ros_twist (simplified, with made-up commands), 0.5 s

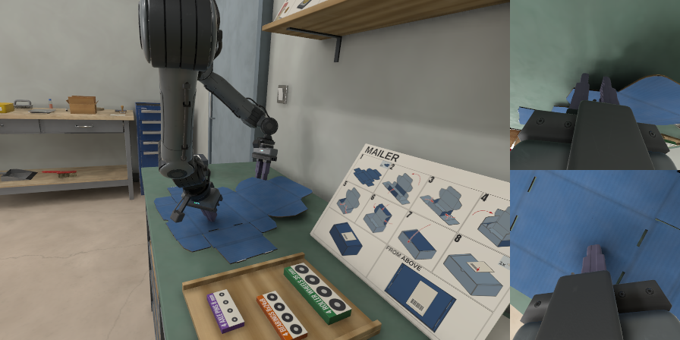R 150 -47 21, 37 44 -82, 76 -65 0, 0. L 404 217 44, -15 -16 -98, 52 -85 6, 22. Base. Camera 5 -790 395, 33 90 -29, 94 -33 6

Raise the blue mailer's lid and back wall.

right_twist: {linear: {x: 0.000, y: 0.000, z: 0.000}, angular: {x: 0.00, y: 0.00, z: 0.00}}
right_gripper: {position: 0.000}
left_twist: {linear: {x: -0.058, y: -0.012, z: 0.129}, angular: {x: -0.08, y: -0.01, z: -0.11}}
left_gripper: {position: 0.036}
cmd_vel: {linear: {x: 0.000, y: 0.000}, angular: {z: 0.000}}
